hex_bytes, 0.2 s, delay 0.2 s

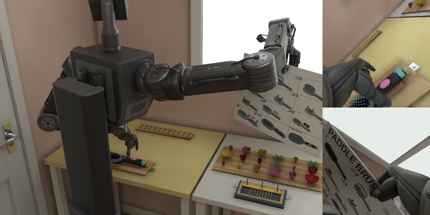R 457 431 1305, 0 100 0, 68 0 73, 0, tips 12 30 105, 16 42 105, 4 41 103, -11 38 102, -23 41 92. L -171 879 1485, -2 100 -7, -41 -8 -91, 52, tips 14 4 104, 12 -84 105, 5 -37 63, -8 -34 56, -18 -33 50. Base. Camera 1758, -1 40 92, 100 4 0

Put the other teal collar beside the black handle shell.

800800800800800800FFF80080080080080080080080080080080080080080080080080080080080080042B800800800800800800800800800800800800800800800800800800
